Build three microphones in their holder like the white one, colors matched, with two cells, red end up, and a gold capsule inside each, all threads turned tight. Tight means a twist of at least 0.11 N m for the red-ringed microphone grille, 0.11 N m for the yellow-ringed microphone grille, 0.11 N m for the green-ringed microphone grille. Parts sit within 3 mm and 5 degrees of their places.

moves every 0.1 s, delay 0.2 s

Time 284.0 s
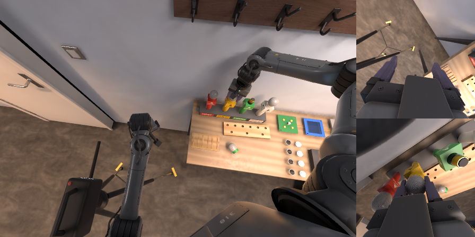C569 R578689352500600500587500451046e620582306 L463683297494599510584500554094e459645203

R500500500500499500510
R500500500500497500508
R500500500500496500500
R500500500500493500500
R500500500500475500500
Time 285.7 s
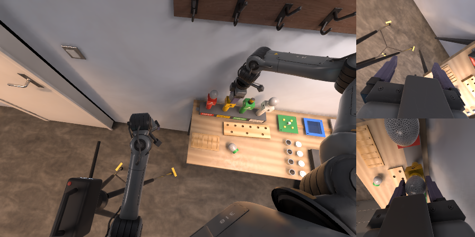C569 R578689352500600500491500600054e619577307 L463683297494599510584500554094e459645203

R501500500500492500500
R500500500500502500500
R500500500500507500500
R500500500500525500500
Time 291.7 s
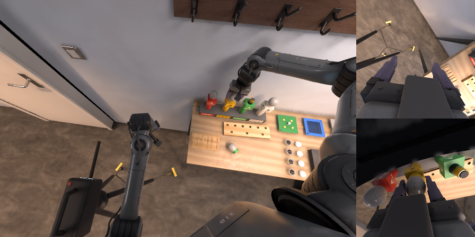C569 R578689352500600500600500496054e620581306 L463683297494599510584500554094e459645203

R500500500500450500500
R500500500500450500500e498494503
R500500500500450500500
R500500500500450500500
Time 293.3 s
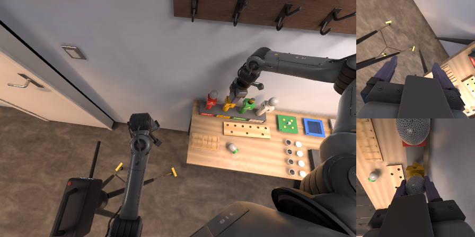C569 R578689352500600500516500599046e619579307 L463683297494599510584500554094e459645203

R500500501500547500500
R500500501500547500500
R500500500500547500500
R500500500500548500500
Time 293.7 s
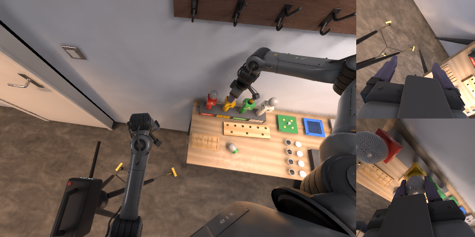C569 R578690352500600500577500563046e619580307 L463683297494599510584500554094e459645203

R501500500500545500500
R501500500500528500500
R500500500500511500500
hold
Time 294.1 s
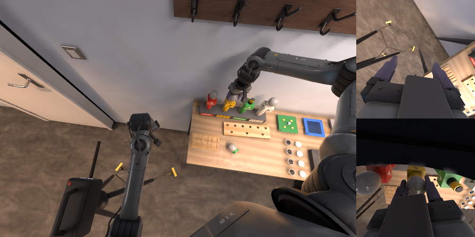C569 R577690352500600500600500504047e620581306 L463683297494599510584500554094e459645203

hold
R501500500500501500514
hold
hold
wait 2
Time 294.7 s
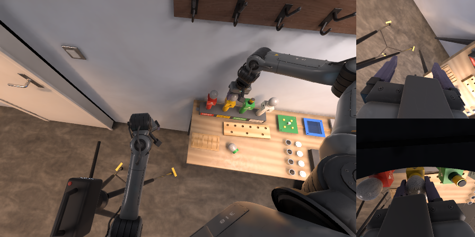C569 R578690352500600500600500500046e620581306 L463683297494599510584500554094e459645203

R500500500
R499498500
R499487500
R500475499500500500510
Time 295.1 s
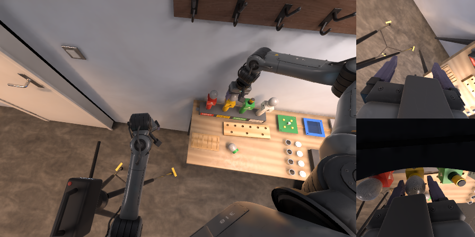C569 R578689352500600500600500499060e620581306 L462683297494599510584500554094e459645203

R501469494499498500500
R501472486497495500500
R502495472494492500500
R503519461491488500500
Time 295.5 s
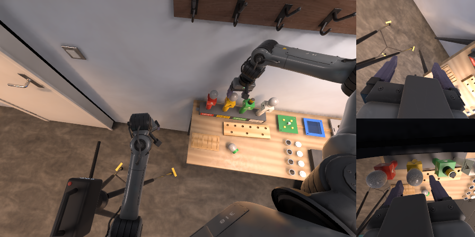C569 R578677349500600498600500502070e624576303 L463683297494599510584500554094e459645203

R504531455490487499500
R504532456491487498500e497508501
R505533457492487498500e495508503
R505532457492487498500
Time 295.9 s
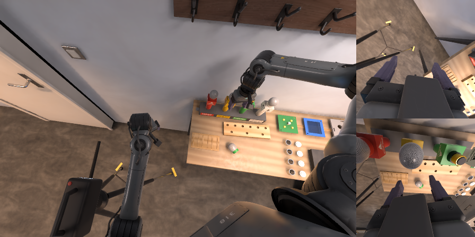C569 R580688330504599485598500521070e625579302 L463683297494599510584500554094e459645203

R505532457491487497500
R505532458491487497500
R505531458492487497500
R506531458492487496500
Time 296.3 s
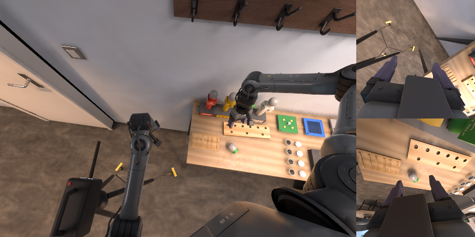C569 R582703311512596474591500541070e620585304 L462683297494599510584500554094e459645203

R506531459493488496500
R505529463494489496500
R504524473495492497500
R502519485497495498500
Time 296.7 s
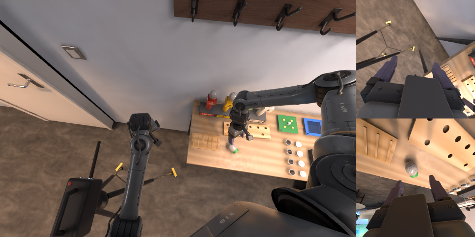C569 R585716293523591467582500557070e614595305 L463683297494599510584500554094e459645203

R501510495
R500503499e496500502
hold
hold
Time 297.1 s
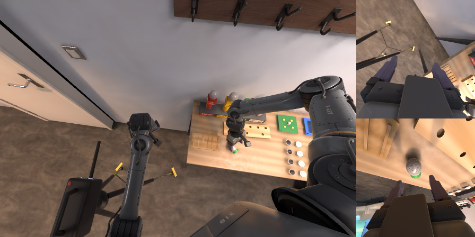C569 R586722289527590465579500561070e610599306 L463683297494599510584500554094e459645203

hold
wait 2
R500510500500499500500
R500520499
R500524498500499500500
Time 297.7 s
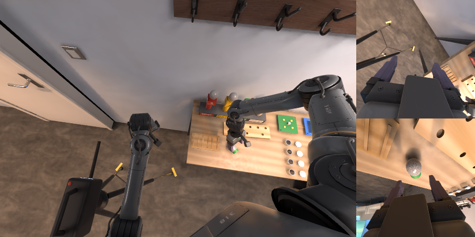C569 R586722289527590466579500561070e609601306 L463683297494599510584500554094e459645203

R500524500
R500522500
R500519500
R500512500
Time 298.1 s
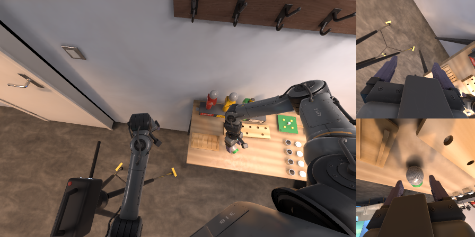C569 R586733289527590466579500562070e603608305 L463683297494599510584500554094e459645203

hold
hold
R501499500500500500474
hold
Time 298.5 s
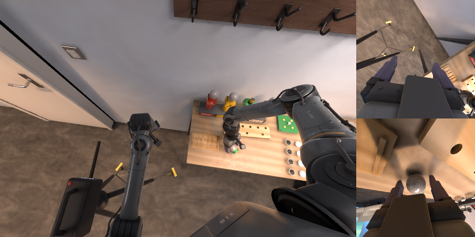C569 R586737289527590466579500562070e602610304 L463683297494599510584500554094e459645203

R500500500
hold
hold
hold
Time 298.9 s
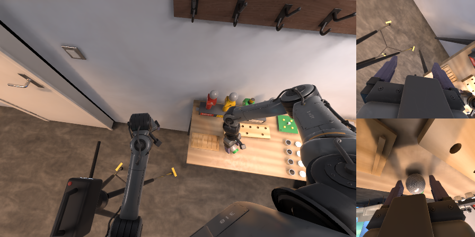C569 R586737289527590466579500562062e602610304 L463683297494599510584500554094e459645203

R500500500500500500496
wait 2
R500487501
R501474503502501501500
R504470511506502505500
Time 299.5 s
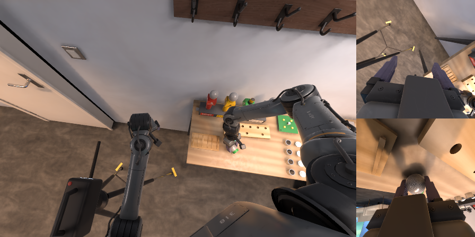C569 R586737289527590466579500562046e603608305 L462684297494599510584500554094e459645203

R506470517511503508500
R507470521514505510500
R507471523514505511500
R508473523514504510500
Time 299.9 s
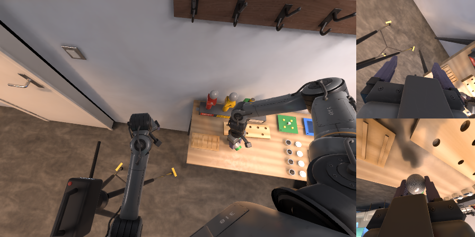C569 R587723294518596476581499559046e620594302 L463683297494599510584500554094e459645203

R508473523515504509500
R507472523515505510500
R507471523515505510500
R508471523516504509500
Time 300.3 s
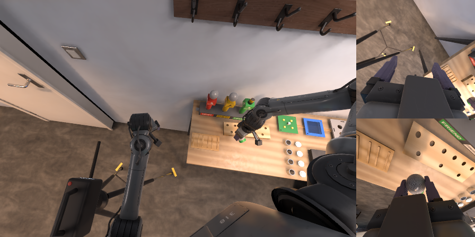C569 R591710305502600498585500553046e634578293 L462683297494599510584500554094e459645203

R508472523516504508500
R508471523516505508500
R509471523516505508500e513476478
R509470523516504508500e511479478
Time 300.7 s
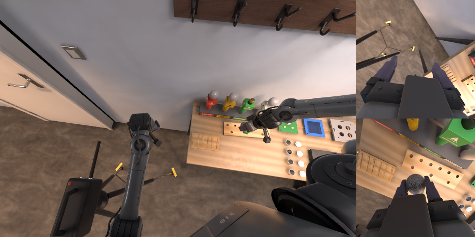C569 R594697315489597522588499547046e642565283 L463683297494599510584500554094e459645203

R508470523516504508500e509484479
R509470523516505507500e506487483
R509469523517505507500
R509471523517504507500
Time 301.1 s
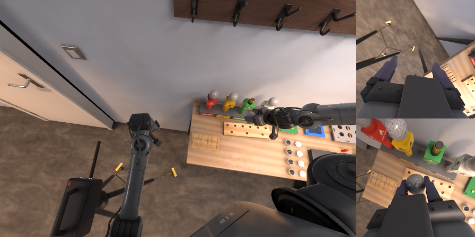C569 R598684326480587546592500540046e646557274 L463684297494599510584500554094e459645203

R508474525517504507500
R508483527517505506500
R507493528517505505500
R505503529517505505500
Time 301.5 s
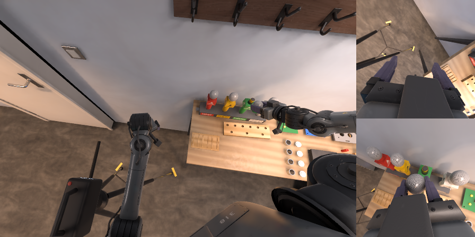C569 R602672336476570567594500534046e647556272 L463683297494599510584500554094e459645203

R504509529515504505500
R502510520511503503500
R501509510506502501500
R501506504
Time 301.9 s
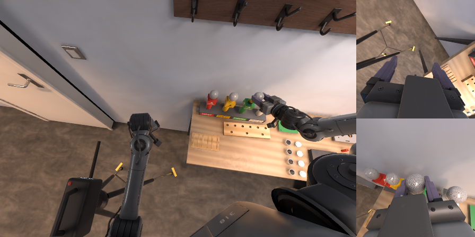C569 R604673349476550583596500528046e642569283 L462683297494599510584500554094e459645203

R500503503501500501500
hold
hold
hold
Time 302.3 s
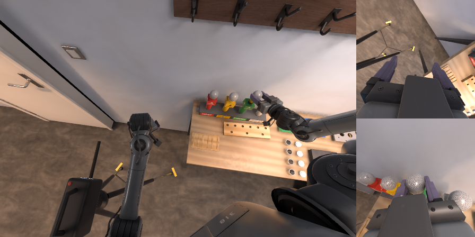C569 R604676351476547585596500527046e640572285 L463683297494599510584500554094e459645203

hold
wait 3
R501508500
R501515500501500499500
R500516499
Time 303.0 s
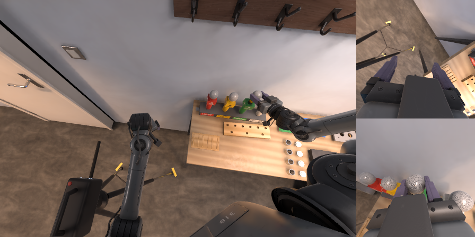C569 R604677351476547585596500527046e640573286 L463683297494599510584500554094e459645203

R500513499
R501510500
R500508500
R500504500
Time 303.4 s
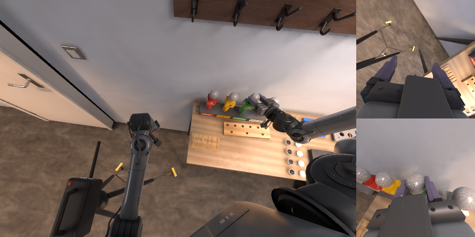C569 R604683351476546585596499527046e637579289 L463683297494599510584500554094e459645203

hold
hold
R500503499
R500497499
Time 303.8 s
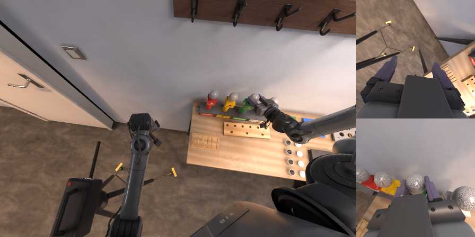C569 R604683351476545586596500527046e636579289 L463683297494599510584500554094e459645203

R499490499
R500484500
R501485500
R500491500
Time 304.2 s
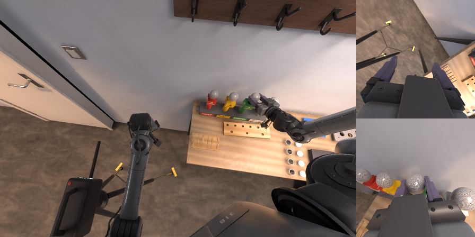C569 R604679351477546585596499527046e639575287 L463683297494599510584500554094e459645203

hold
hold
hold
hold
hold
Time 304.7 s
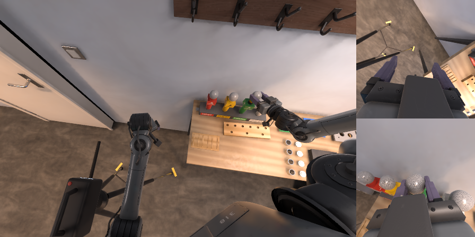C569 R604677351476546585596499527046e640573286 L463683297494599510584500554094e459645203

hold
R500505500502500500500
R500510500503500500500
R499512500
R500512500
R500511500
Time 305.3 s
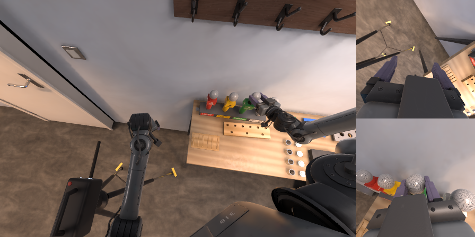C569 R604681351476544587596499527046e637578289 L462683297494599510584500554094e459645203

R500508499
R501504500
hold
hold
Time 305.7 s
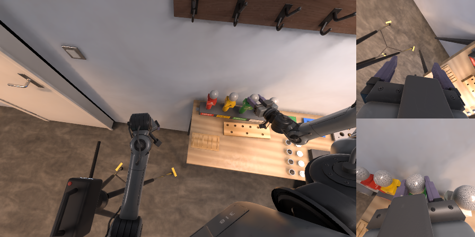C569 R604684351476544587596499527046e635581290 L463683297494599510584500554094e459645203

hold
R500502500
R500503500500500500514
hold
R500501500
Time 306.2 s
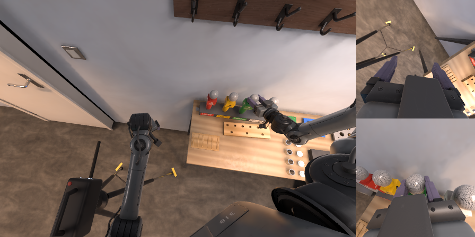C569 R604685351476544587596499527046e635582290 L463683297494599510584500554094e459645203

hold
hold
hold
hold
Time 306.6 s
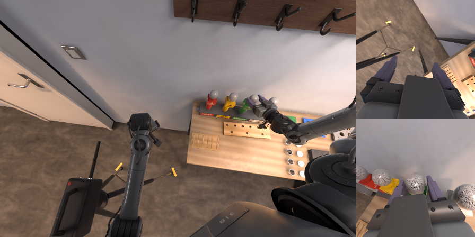C569 R604685351476544587596499527060e635582291 L463683297494599510584500554094e459645203

R500500500496499499500
R500501500491497497500
R500501501487495496500
R499502500484494496500
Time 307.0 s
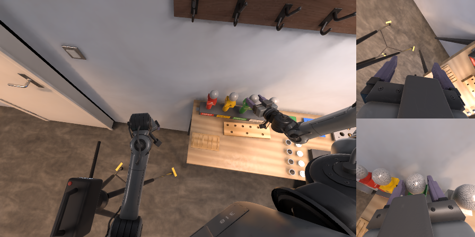C569 R604686351476550583596498529060e637578289 L463683297494599510584500554094e459645203

R499502499483494495500
R500502499483494494500
R500502499483494493500
R500502498483494493500
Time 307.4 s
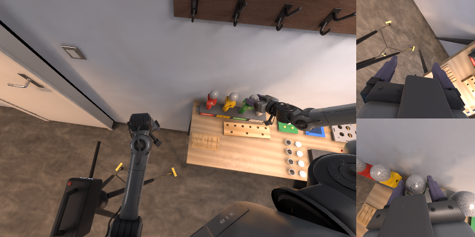C569 R604686351474570566593499538060e642568283 L463683297494599510584500554094e459645203

R501502498483493493500
R501502498483493492500
R501502498484494491500
R500503498484494491500
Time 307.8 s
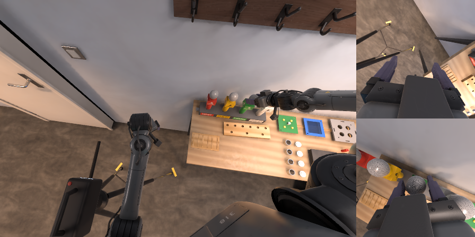C569 R604687350477587544588499547060e643565282 L463683297494599510584500554094e459645203

R501503497484494491500
R501502498484494491500
R501502498484494490500
R501502498485494490500
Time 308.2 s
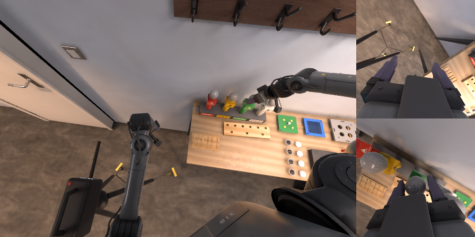C569 R604688349487597520583500555060e639568287 L463683297494599510584500554094e459645203

R501501497488495491500
R501501498492493493500
R501501499496477496500
R500501500498460499500
